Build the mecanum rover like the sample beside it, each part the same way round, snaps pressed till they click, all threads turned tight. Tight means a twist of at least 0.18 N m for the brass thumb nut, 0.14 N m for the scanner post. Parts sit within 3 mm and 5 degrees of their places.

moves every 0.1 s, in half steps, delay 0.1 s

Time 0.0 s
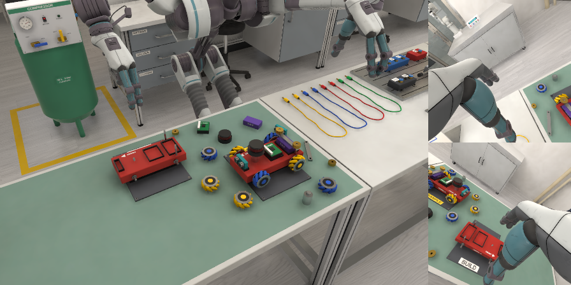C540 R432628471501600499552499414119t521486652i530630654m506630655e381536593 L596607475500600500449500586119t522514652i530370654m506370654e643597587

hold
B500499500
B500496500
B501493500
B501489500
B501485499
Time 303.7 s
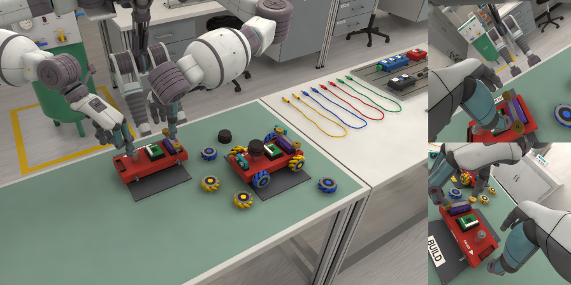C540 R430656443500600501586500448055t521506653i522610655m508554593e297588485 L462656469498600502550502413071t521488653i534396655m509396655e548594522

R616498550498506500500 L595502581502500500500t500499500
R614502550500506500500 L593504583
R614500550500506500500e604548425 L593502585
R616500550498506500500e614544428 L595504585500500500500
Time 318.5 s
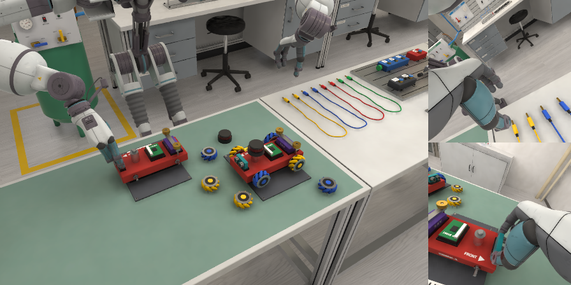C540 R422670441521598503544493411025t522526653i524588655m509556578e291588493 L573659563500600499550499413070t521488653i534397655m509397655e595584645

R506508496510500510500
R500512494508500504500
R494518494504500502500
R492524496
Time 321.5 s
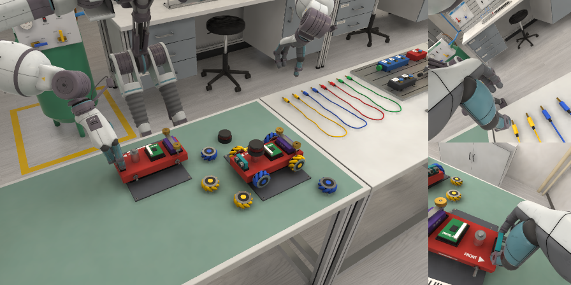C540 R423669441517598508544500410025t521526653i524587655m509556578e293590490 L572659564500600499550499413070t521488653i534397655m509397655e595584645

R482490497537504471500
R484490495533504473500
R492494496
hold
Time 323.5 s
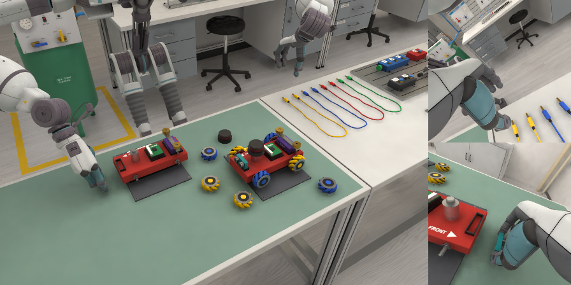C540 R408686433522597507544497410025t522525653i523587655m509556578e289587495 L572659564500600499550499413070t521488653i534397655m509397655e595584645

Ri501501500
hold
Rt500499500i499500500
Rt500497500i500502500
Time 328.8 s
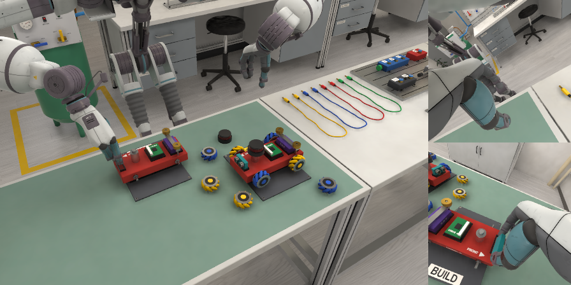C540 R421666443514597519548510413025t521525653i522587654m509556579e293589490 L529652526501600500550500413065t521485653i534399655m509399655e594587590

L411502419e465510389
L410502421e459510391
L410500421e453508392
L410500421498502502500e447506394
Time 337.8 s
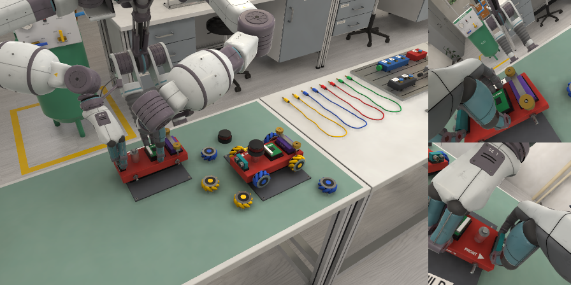C540 R424670441504600497549495413025t522526653i524587655m509556579e296594487 L448673456499600499548500412066t521485653i533399655m509399655e529602511

R498512500504500492500 Lt500503499
R500510500504500494500 Lm501494501
hold
Lt500499500
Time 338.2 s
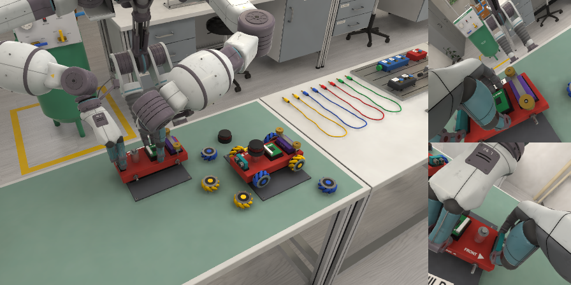C540 R423671441508600499549495413025t523526653i524587655m509556579e295593488 L448673456499600500548500413068t521488653i533399654m509399654e529602511

hold
R500510502502498498500 Lt500497501i500501500
R498508498506492494500
R498504496508490490500 Lm500495502
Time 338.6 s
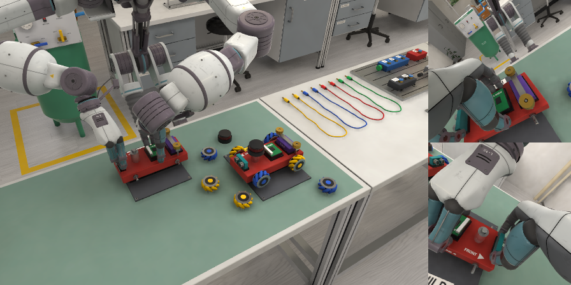C540 R423671441508600499550495414025t523526653i524587655m509556579e294592489 L448673455499600500549501413068t521487653i534398654m509398654e529602511

R496504496508502488500 Lt500497500
R496504496506514488500 Lt500494500i500503500m500501501
R498506500504512490500 Lt501487499i500506500m500505500
R498506504504502494500 Lt501480498i499509500m500509499
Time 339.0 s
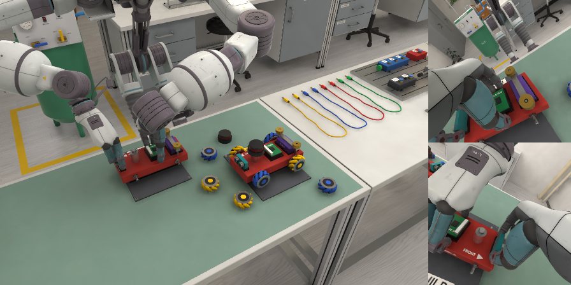C540 R422670441516599503547495412025t524526653i524587655m509556579e292590491 L448673456499600500549500413067t521486653i534399654m509399654e529602511

R500506504502492498500 Lt501484499i499507500m500507499
R500506502502484498500 Lt501491499m500505499
R500506500502492498500 Lt500498500i500504500m500502500
R502506500502504500500 Lt500497500
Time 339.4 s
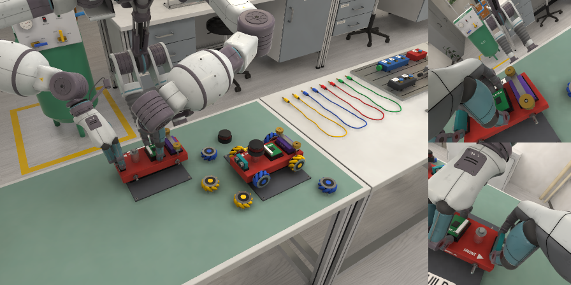C540 R422670441517598505553495415025t524526653i524588655m509556579e291589492 L448673455500600500548500413054t521478653i533402655m509404654e528602511

Lt500498500i500503500
Lt500499500i500502500m500501500
Li500501500
Lt500500501m500500501
R500504500502500498500
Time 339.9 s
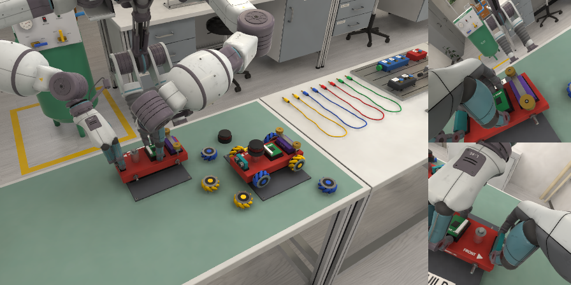C540 R422670441517598505551495414025t524526653i524588655m509556579e292589492 L447673456500600500548500413055t521479653i534403655m509404654e528602511

R498500500512500494500 Lt500501500
R498496498524500491500
R496498498528502489500
R496502496524502489500 Lm500499500
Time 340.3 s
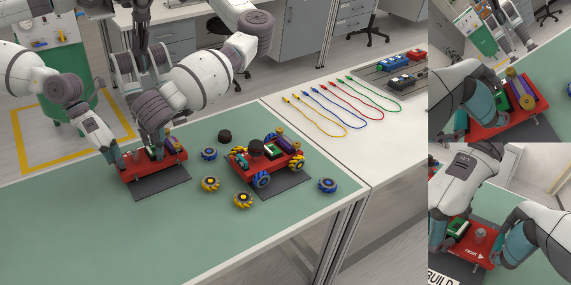C540 R422669441522596517550504414025t525526653i524587655m509556579e291588492 L447673456500600500548500413056t521480653i533403655m509404654e529602511

R496506498514502492500t502534491i504465488
R498506498
R498504494502500498500
R498504492500500500500
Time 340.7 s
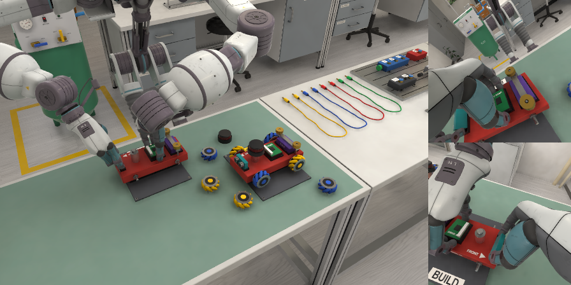C540 R422670441526594523550508414025t525526653i522587655m509556579e291587493 L447673456500600500548500413056t521480653i533403654m509404654e528602511

R502504492498498506500
R508502494494498514500t501534490
R512502494489498518500
R512502496485498518500
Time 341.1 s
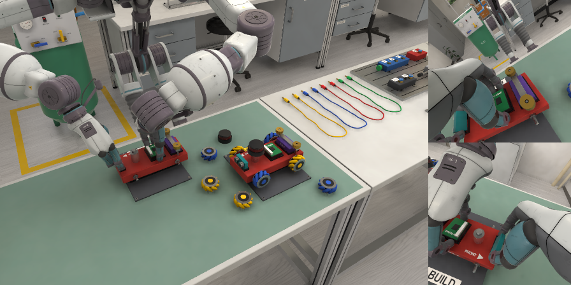C540 R422670440518596519550508414025t525526653i522587655m509556579e293590490 L447673456500600500548500413056t521480653i534403654m509404654e528602511

R508504498486498514500
R504506502484500509500
R502508504486500504500
R502508504488500498500
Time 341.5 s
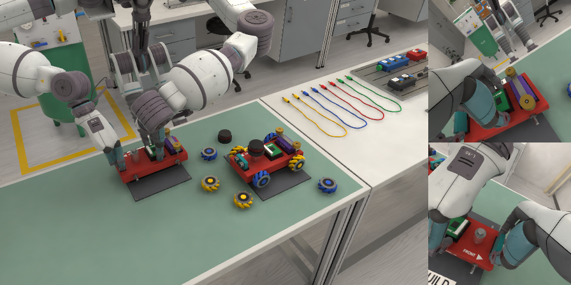C540 R423670440511599509551502414025t524525653i522587655m509556579e294592489 L447673456500600500548500413056t521481653i533403654m509404654e528602511

R500510504490500496500
R498510504494500496500t501535490
R498510502
R500510500500500498500
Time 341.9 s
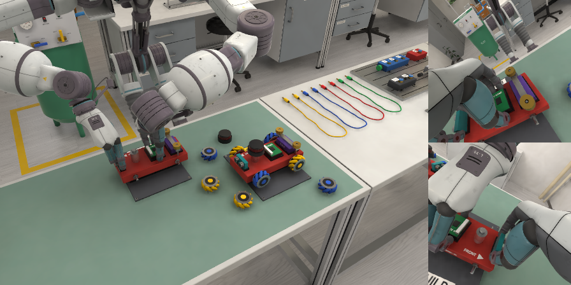C540 R423670441513599504551496414025t523526653i522587655m509556579e293591490 L447673456500600500548500413056t521481653i533403654m509404654e528602511

hold
hold
R498506498t501526493i504473492
R498504498t500509498i501491498
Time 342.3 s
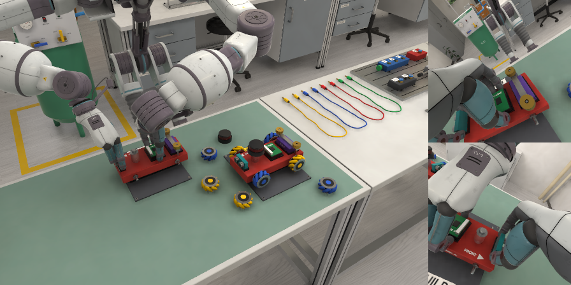C540 R423670441514599504550496414025t523526653i522587655m509556579e293591490 L447673456500600500548500413056t521481653i533403654m509404654e528602511

Rt500499500i500501500
hold
Rt500499500
Ri499500500
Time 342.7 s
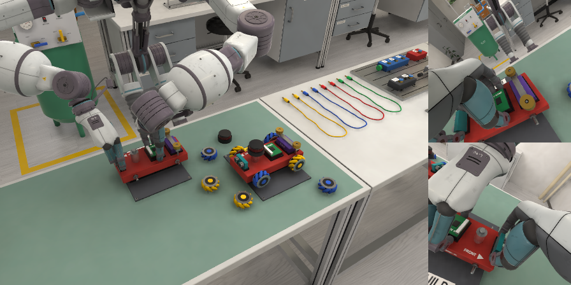C540 R423670441514599504551496414028t523524653i522590655m509556579e293591490 L447673456500600500548500413056t521481653i533403654m509404654e528602511

Rt500497500i500502500
Rt499494500i499506500m500499504
Rt499495500i499508499m500499508
R500500498t499498500m500498509
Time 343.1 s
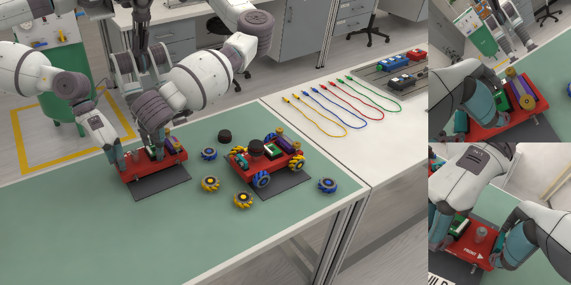C540 R423671441514599504551496414035t523519653i521595655m509554583e293591490 L447673456500600500548500413056t521481653i534403654m509404654e528602511

Ri500502500m500500509
Rt499501500i500499500m500500506
Rm500501504
Ri500499500
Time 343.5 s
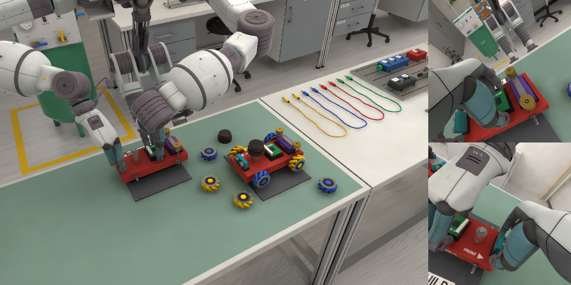C540 R423671441514599504551496414035t521519653i521597654m509554592e293590491 L447673456500600500548500413056t521480653i534403654m509404654e528602511

Rm500500501
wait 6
R502470498494502514500
R504442500489504526500
R504452502491504520500
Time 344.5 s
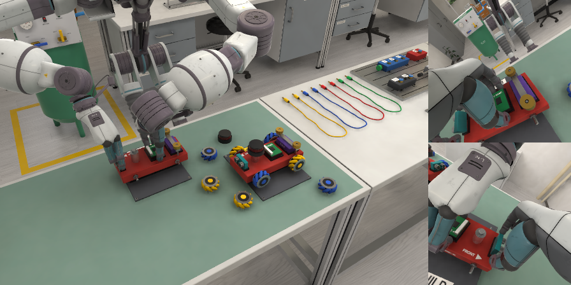C540 R423664441505600499550497413035t521519653i521596654m509554593e294591488 L447673456500600500548500412056t522481653i534403654m509404654e528602511

Re506496490
hold
R500500496
hold
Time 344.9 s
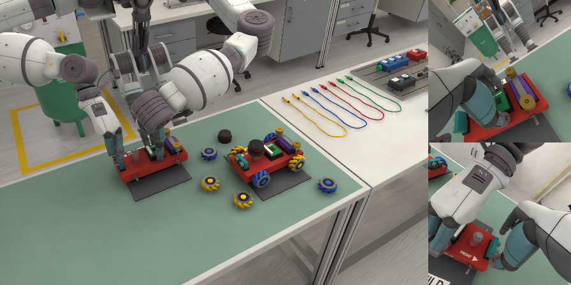C540 R423662441502600498549497413035t521519653i521596654m509554593e295591487 L447673456500600500548500413056t521480653i534403654m509403654e528602511

Rt500501500i500498500
R500502498t500505500i501495500
Rt500508500i501492500
Rt500511500i501490500
Rt500510500i501489500
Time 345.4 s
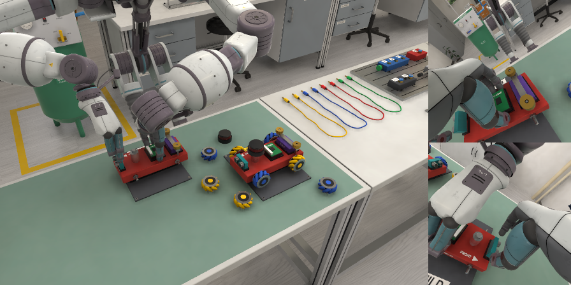C540 R423662441502600498549497413025t521526653i522589654m509554593e295591487 L447673456500600500548500413056t521480653i534403654m509403654e528602511

Rt500510500i501489500
Rt500509500i501490500
Rt500508500i501496500
Rt500503500i501496500
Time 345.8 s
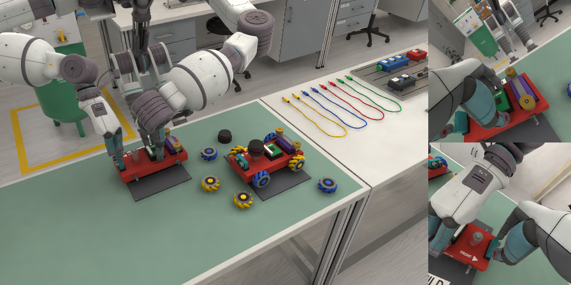C540 R423662441502600498549497413007t522538653i524577655m509554593e295591487 L447673456500600500548500413056t521480653i534403654m509403654e528602511

Rt500503500i500498500
Rt501506498i501493498m500500499
Rt500501500i499500500m500500501
Rt500505499i500496499m499500500
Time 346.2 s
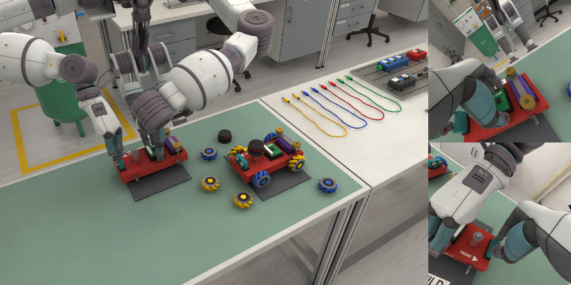C540 R423662441502600498549497413001t522542652i524573654m509554592e295591487 L447673456500600500548500413056t521480653i534403654m509403654e528602511

Rt501515496i502487496m500500497
Rt500499501i500502501m500501500
Rt499495501i499505502m500500501
hold
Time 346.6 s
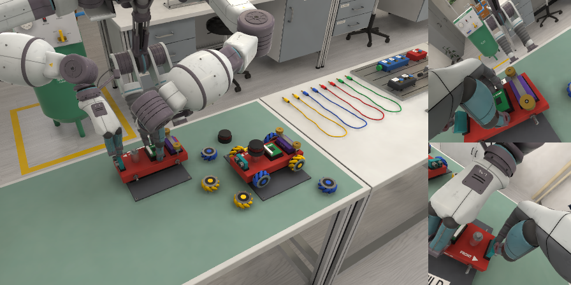C540 R423662441502600498549497413000t522545653i524572654m508555592e295591487 L447673456500600500548500413056t521480653i534403654m509403654e528602511

R500502498500502500500
R498506498496510498500i500501500
R498512500490516494500
R498514500492512496500
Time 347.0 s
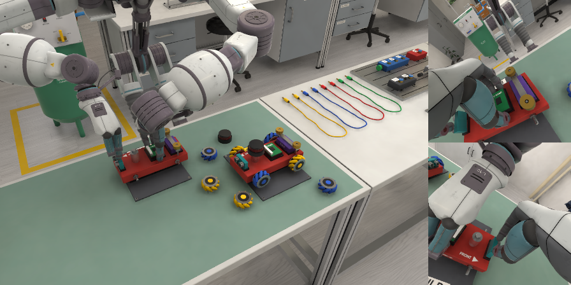C540 R422663441504600495543493410003t521541653i524575655m508554593e295592487 L447673456500600500548500413056t521480653i534403654m509403654e528602511

R498514498
R498516498
R498520496
R496524496
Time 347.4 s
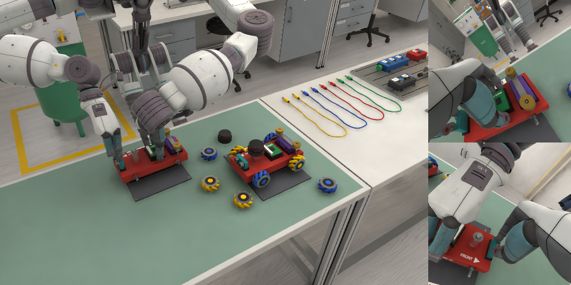C540 R423664441505600493541491409003t521541653i524575655m508554593e296592487 L447673456500600500548500413057t521481653i533404654m509404654e528602511

R496526496t500500501
R494526494i499501501
hold
hold
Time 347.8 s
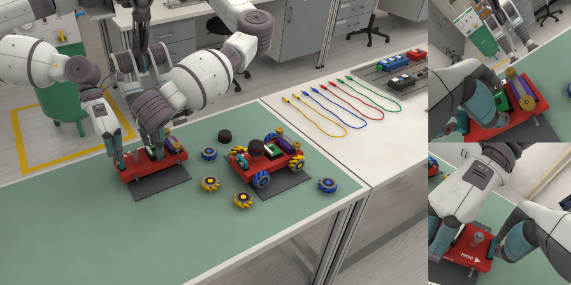C540 R423664441505600493542491410003t521541653i524574655m508554593e295592487 L447673456500600500549500413057t521481653i533404654m509404654e528602511

Ri499502500
Rt501500500i499503500
R494524490506502504500
R492522488512502506500
R492522488512500506500i499503501
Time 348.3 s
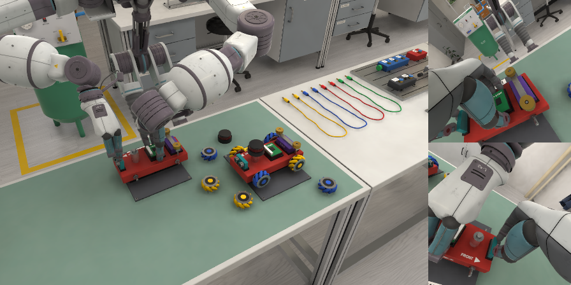C540 R423664441504600496542495409003t521540654i524574654m508554593e296593487 L447673456500600500549500413057t521481653i533404654m509404654e528602511

R492524490508500506500t501500500
R490528492i498504501
R492530494504502504500
R494526496
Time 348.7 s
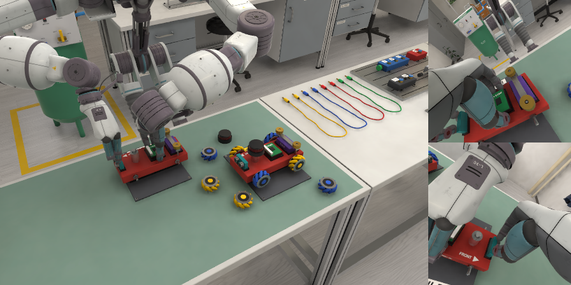C540 R422665440502600499542499409003t522542653i524575655m508554593e297593486 L447673456500600500549500413057t521481653i533404654m509404654e528602511

Rt500499500
hold
hold
R494530498500500502500t500499501
R494534498498500500500i499504501
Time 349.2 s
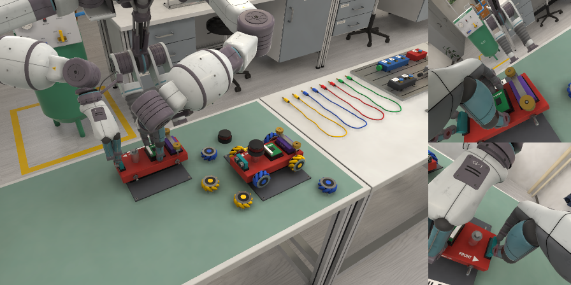C540 R422665440502600499542498409003t522541653i524575655m508554593e296593486 L447673456500600500549500413057t521481653i533404654m509404654e528602511

R494536498t499498501
hold
R496538494t499496501
Ri499502501
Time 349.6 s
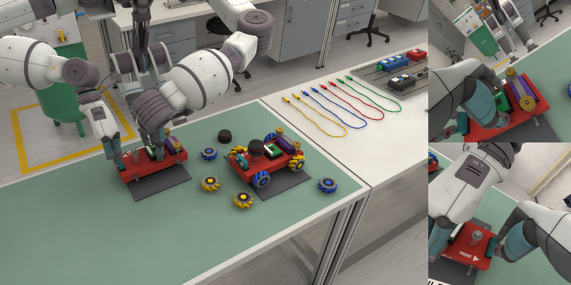C540 R422665441503600498542497409002t522543653i524576655m508554593e296592487 L447673456500600499549500413057t521482653i533405654m509404654e528602511

Rt499496501
Rt499495501
R496534496i499503500
R498520498i499503500
R500498498500500502500
R500466500494500498500
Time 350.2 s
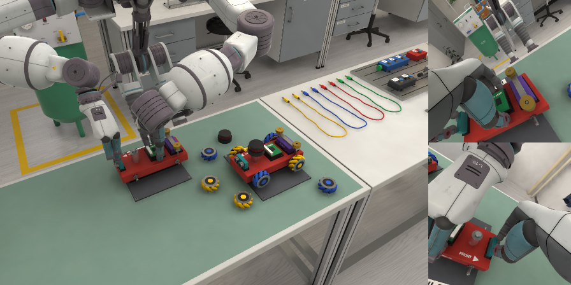C540 R422665441503600498542497409003t522542653i524576655m508554593e296593487 L447673456500600500548500413057t521481653i533404654m509403654e529602511

R498440502490500496500i499500500
R498454504492500498500t500501500i500498500
R500484500t500503500
hold
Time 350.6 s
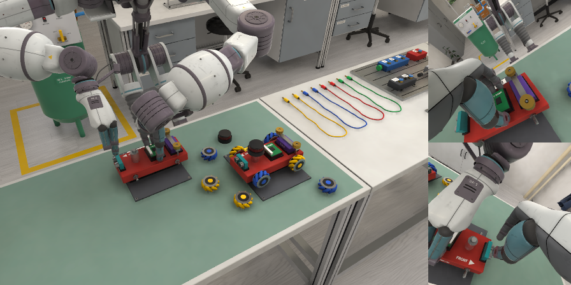C540 R421656441505600493541492409007t521538654i523577655m508554593e294589489 L447673456500600500548500413057t521481653i533404654m509403654e528602511

hold
hold
hold
L502486498
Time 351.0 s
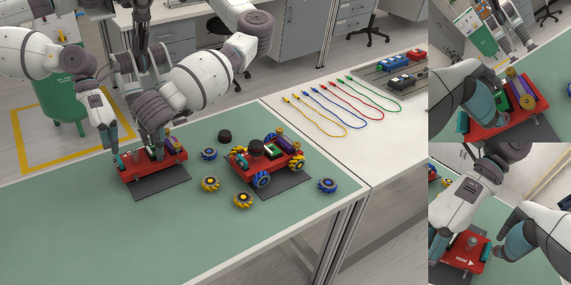C540 R421656441504600493541492409004t521541654i524576655m508554593e294589489 L447673456500600500548500413057t521480653i534403654m509403654e528602511

L502456498
L502432498t500503500i500496500m500496500
L500432502i500496500m500497500
L500458502t500504500i500496500m500496500
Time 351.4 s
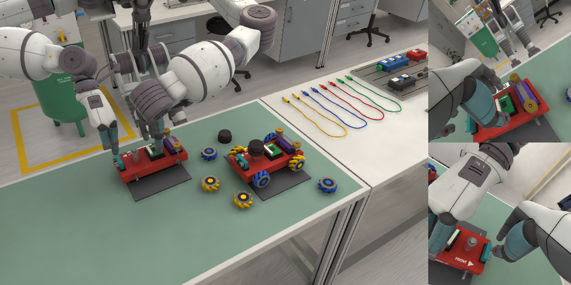C540 R422656440504600493541492409004t521541654i524576655m508554593e294589489 L448661455500600499548499413061t521482653i533401655m509400654e531596511

Li500498500
L500502500
hold
R494502496 L504500502t500502500i500499500m500499500
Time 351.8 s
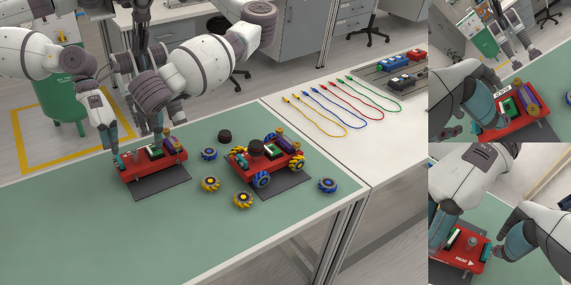C540 R421656440504600493541492409004t521541654i524576655m508554593e294589489 L448659455500600499548499413065t521485653i534399655m509399654e531595511

R459504477504500502500 L529490519t500505500i500495500m500496500
R421508453508500504500 L559478538t500508500i500492500m500493500
R404508443510500504500 L586472553
R408508445510500504500 L602474561
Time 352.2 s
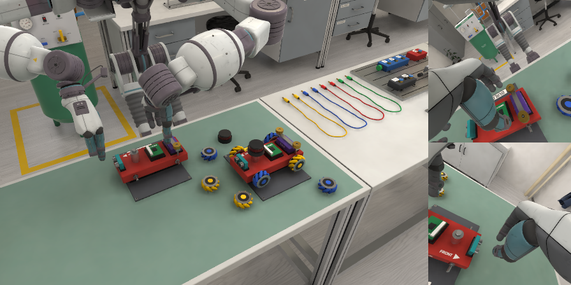C540 R407658432502600498542497409004t521541654i524576655m508554593e288582496 L459655462500600499548499412078t521491653i534392655m509393654e543593517

R441506464 L610482563
L610494564e594490577
L608516563e586498579
R502500500 L604536563e576510578
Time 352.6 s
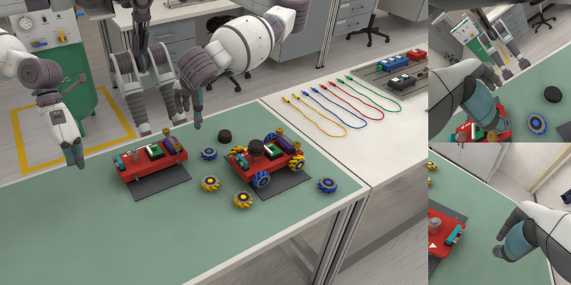C540 R400658428501600500542500409004t521541654i524576655m508554593e285579500 L482654476500600498548499413080t521492653i534391655m509392654e563590534

L596560559e564524576
L586570553
L573572542
L555564534
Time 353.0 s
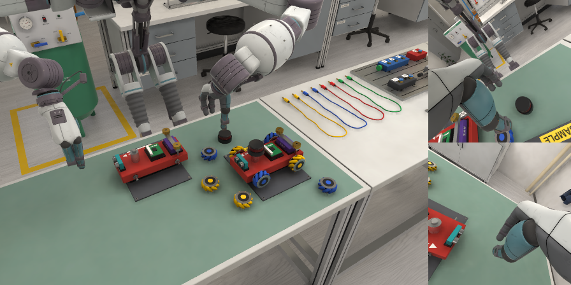C540 R400658428501600500542500409004t521541654i524576655m508554593e285579500 L501667487500600499548499413080t521492653i534391655m509392654e575596549

L531536519
R500500500502500500500
L500500500
hold
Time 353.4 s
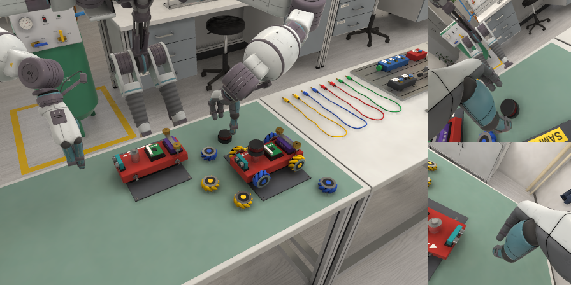C540 R400658428501600501542501409004t521541654i524576655m508554593e286579499 L505672490500600499548499413080t521492653i534391655m509392654e577598552

hold
hold
hold
R500500502
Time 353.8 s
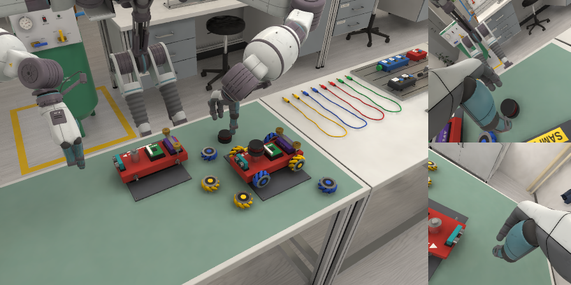C540 R400658428501600501542501409004t521541654i524576655m508554593e286579499 L505672490500600499548499413080t521492653i534391655m509392654e577598552

hold
hold
hold
L502524500t500494500i500504500m500503500
L502548500t500493500i500505500m500505500
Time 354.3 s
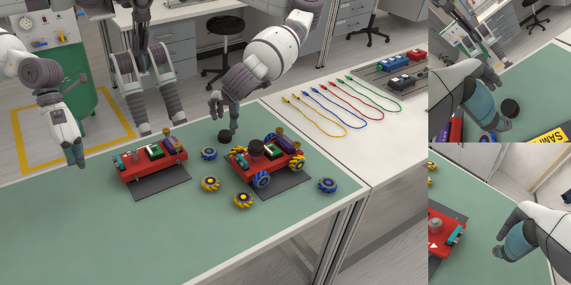C540 R400658428501600501542501409004t521541654i524576655m508554593e286579499 L505672489500600499548499413080t521492653i534391655m509392654e576599552

L500558500t500493500i500505500
L500552498t500495500i500505500m500505500
L500542500t500496500i500505500m500505500
L500530502t500496500i500505500m500505500
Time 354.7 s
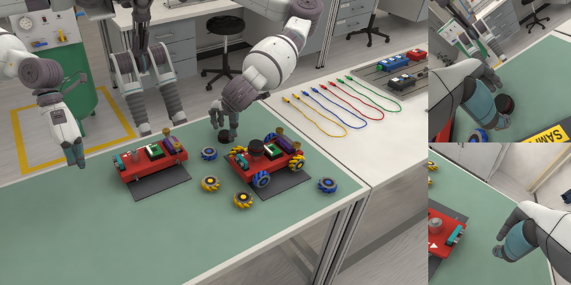C540 R400658428501600501542501409004t521541654i524576655m508554593e286579499 L505684489500600500549500413066t521485653i533398655m509398654e575605552

L500516502t500496500i500505500m500505500
L500506500t500496500i500505500m500505500
Li500505500m500505500
Lt500496500i500505500m500505500
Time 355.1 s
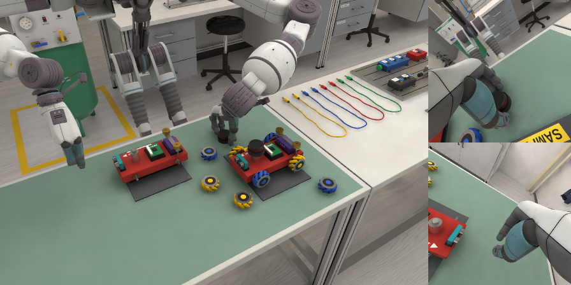C540 R400658428501600501542500409004t521541654i524576655m508554593e286579500 L505687490500600500548500413057t521481653i534403655m509403654e575606552

Li500505500m500505500
Lt500496500i500505500m500505500
Lt500496500i500505500m500505500
Lt500496500i500505500m500505500
